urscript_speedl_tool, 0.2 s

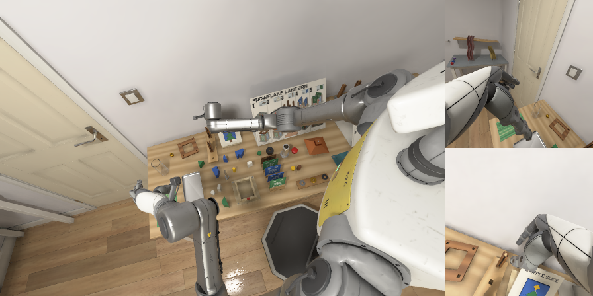R -222 894 709, -21 98 -3, -14 0 99, 17, tips 15 27 134, 17 74 136, 6 47 80, -11 43 71. L -308 595 230, -12 72 68, 99 11 5, 104, tips 9 10 133, 25 -112 135, 6 -113 135, -11 -113 131. Base. Camera 1853, -13 86 50, 99 15 0

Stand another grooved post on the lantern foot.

speedl(in_tool([0.003, 0.001, 0.004, 0.00, 0.00, 0.00]), a=5) # right
rq_move(215) # right
set_thumb([0.000, 0.000, 0.000]) # right
set_index([0.000, 0.000, 0.000]) # right
set_middle([0.000, 0.000, 0.000]) # right
set_ring([0.000, 0.000, 0.000]) # right
speedl(in_tool([0.000, 0.000, 0.000, 0.00, 0.00, 0.00]), a=5) # left
rq_move(0) # left
set_thumb([0.000, 0.000, 0.000]) # left
set_index([0.000, 0.000, 0.000]) # left
set_middle([0.000, 0.000, 0.000]) # left
set_ring([0.000, 0.000, 0.000]) # left
set_base([0.000, 0.000, 0.00])
